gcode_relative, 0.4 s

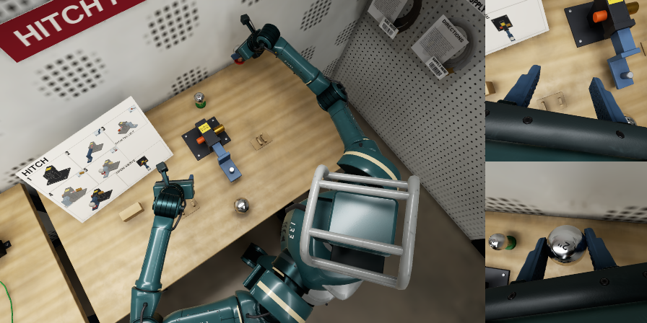R 675 -372 190, 57 2 -82, 4 -100 0, 50. L 490 141 208, 40 -40 -82, -71 -70 0, 68. Base. Camera 174 214 1179, 20 -25 -95, -76 -65 1

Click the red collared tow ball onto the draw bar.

T1 G91 G1 X-52.7 Y68.1 Z22.5 A-0.2 B-0.1 C3.5 S38.8
